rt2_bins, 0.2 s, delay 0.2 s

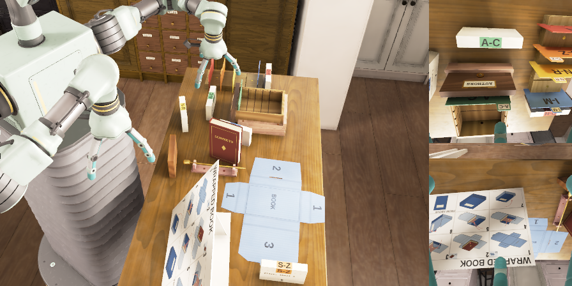R 378 -59 349, 0 0 -100, 0 100 0, 142, tips 0 -82 147, 71 41 147, -71 41 147. L 215 519 181, -8 7 -99, -89 45 11, 142, tips 0 93 140, 80 -46 140, -80 -46 140. Base. Camera 985 -456 1098, -43 55 -72, 79 61 0

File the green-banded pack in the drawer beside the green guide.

0 128 128 128 128 128 128 0 128 128 128 128 128 128 128 128 128 123 124 128 127 130 173 0 128 128 128 128 128 128 128 128 128 128 128 128
